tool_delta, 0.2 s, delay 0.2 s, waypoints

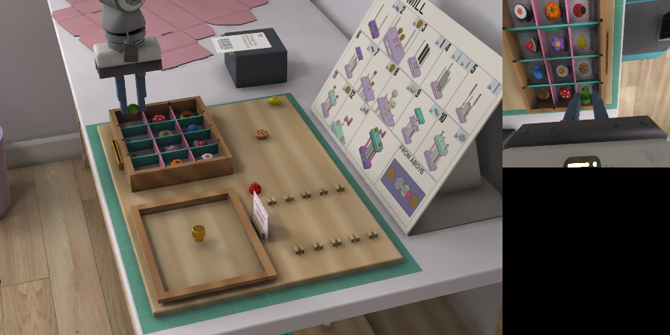R -223 723 1283, 0 100 -1, -95 -1 -32, 21. Base. Camera 795, -1 56 83, 100 1 0

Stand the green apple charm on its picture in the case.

R497503508499500503495 B500500500
